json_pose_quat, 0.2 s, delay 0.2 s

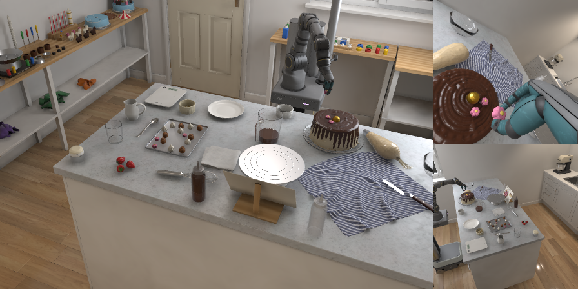R 489 242 246, 0 0 -100, 85 53 0, 11, tips 13 23 104, 13 55 106, 5 38 54. Base. Camera 2338 415 1162, -77 -30 -57, -37 93 1
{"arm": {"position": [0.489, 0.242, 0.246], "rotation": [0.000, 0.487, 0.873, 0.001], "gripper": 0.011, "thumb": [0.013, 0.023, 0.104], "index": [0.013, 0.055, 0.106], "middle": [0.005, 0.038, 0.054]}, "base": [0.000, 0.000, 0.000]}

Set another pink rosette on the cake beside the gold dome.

{"arm": {"position": [0.489, 0.241, 0.246], "gripper": 0.000, "thumb": [0.014, 0.029, 0.103], "index": [0.014, 0.049, 0.104], "middle": [0.005, 0.037, 0.054]}, "base": [0.009, 0.029, -0.017]}
